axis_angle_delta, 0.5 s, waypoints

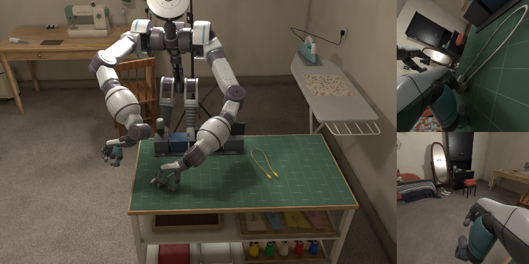R 880 -198 138, 39 -28 -88, -59 -81 0, 16, tips 24 33 133, 26 83 135, 9 55 93. L 895 78 16, 42 -25 -87, 40 91 -7, 15, tips 24 -33 133, 26 -83 135, 9 -54 93. Base. Camera 2213 404 1319, -81 -9 -58, -11 99 -1

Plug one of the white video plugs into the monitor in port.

right position: 0.0 0.0 0.1; gripper: 1.5; thumb: 0.1 0.0 0.0; index: 0.0 0.0 0.0; middle: 0.0 0.0 0.0
left position: -1.0 -2.1 -0.1; rotation: 0.72 -0.63 0.30 0.3; gripper: 1.5; thumb: 0.0 0.0 0.0; index: -0.1 -0.1 0.0; middle: 0.0 0.0 -0.1
base: 0.0 0.0 0.0
